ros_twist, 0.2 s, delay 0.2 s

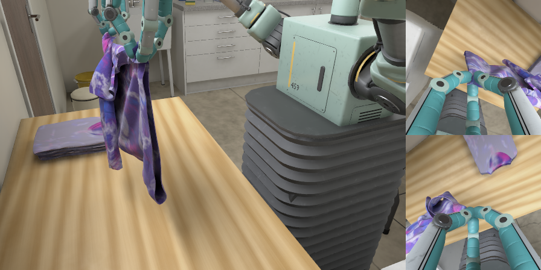R 564 -195 359, 17 0 -99, -85 -51 -15, 0, tips 0 -4 147, 5 4 148, -11 6 145. L 557 187 399, 17 0 -99, 85 -50 15, 3, tips 0 8 147, 7 -7 148, -9 -6 147. Base. Camera 637 631 509, -32 -81 -49, -93 36 0

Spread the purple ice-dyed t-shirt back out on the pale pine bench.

right_twist: {linear: {x: 0.088, y: 0.003, z: -0.029}, angular: {x: 0.01, y: -0.22, z: -0.01}}
right_gripper: {position: 0.025}
right_thumb: {thumb_x: 0.000, thumb_y: 0.000, thumb_z: 0.000}
right_index: {index_x: 0.000, index_y: 0.000, index_z: 0.000}
right_middle: {middle_x: 0.000, middle_y: 0.000, middle_z: 0.000}
left_twist: {linear: {x: 0.080, y: -0.004, z: 0.025}, angular: {x: 0.01, y: -0.21, z: 0.00}}
left_gripper: {position: 0.024}
left_thumb: {thumb_x: 0.000, thumb_y: 0.000, thumb_z: 0.000}
left_index: {index_x: 0.000, index_y: 0.000, index_z: 0.000}
left_middle: {middle_x: 0.000, middle_y: 0.000, middle_z: 0.000}
cmd_vel: {linear: {x: 0.000, y: 0.000}, angular: {z: 0.00}}
